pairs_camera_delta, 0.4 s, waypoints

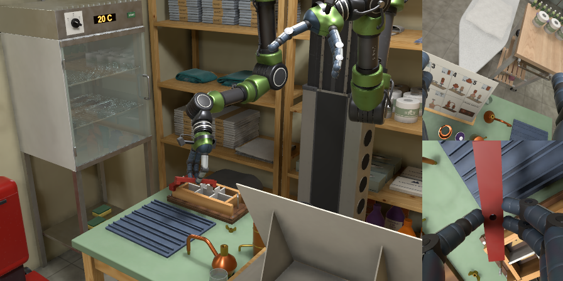R -48 121 1578, -17 97 15, -42 -21 88, 17, tips 0 -17 145, 12 17 146, -12 17 147. L 205 -182 1065, -46 79 -40, -89 -38 26, 126, tips 0 75 145, 12 -74 147, -12 -74 147. Base. Camera 1626, -2 -93 -36

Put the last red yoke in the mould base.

R: position x=+120 y=+11 z=+54 rotation rx=+14.3 ry=-20.9 rz=-13.5 grip=-15 thumb thumb_x=+0 thumb_y=+13 thumb_z=-5 index index_x=+0 index_y=-12 index_z=-5 middle middle_x=+0 middle_y=-12 middle_z=-5 | L: position x=+0 y=+0 z=+0 index index_x=+0 index_y=+0 index_z=+0 middle middle_x=+0 middle_y=+0 middle_z=+0 | base forward=+0 left=+0 turn_left=+0.0
